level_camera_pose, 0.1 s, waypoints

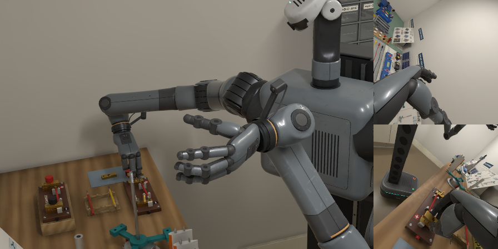R -233 978 1808, 0 100 0, 31 1 -95, 13, tips 16 31 123, 25 61 124, 6 59 125, -14 42 57. L -29 480 997, -98 -17 7, 11 -23 97, 96, tips 17 13 122, 29 -106 123, 6 -107 125, -18 -107 121. Base. Camera 1819, -3 41 91, 100 6 0
R442744702500600500531501405013t500500500i500500500m500500500r500500500 L493620499402483507511477597096t500500500i500500500m500500500r500500500 B500500500

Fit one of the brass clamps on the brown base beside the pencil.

R442747702499600500530501405000t502516495i499493498m500493497r500499500
